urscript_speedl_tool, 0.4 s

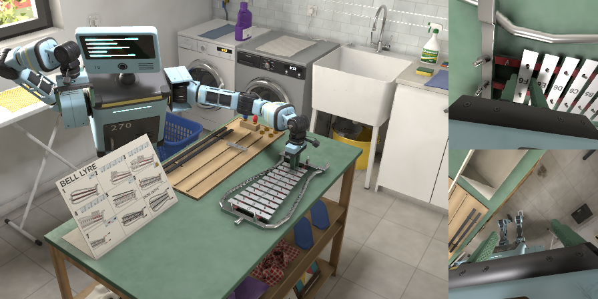R -559 759 1591, 0 100 0, -93 0 -36, 110. L 311 1107 1707, 0 100 0, -59 0 -80, 27. Base. Camera 1145, 0 51 86, 100 0 0

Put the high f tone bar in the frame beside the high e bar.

speedl(in_tool([0.000, 0.000, 0.000, 0.00, 0.00, 0.00]), a=5) # right
rq_move(0) # right
speedl(in_tool([0.000, -0.003, -0.024, 0.00, 0.00, 0.00]), a=5) # left
rq_move(192) # left
set_base([0.000, 0.000, 0.000])
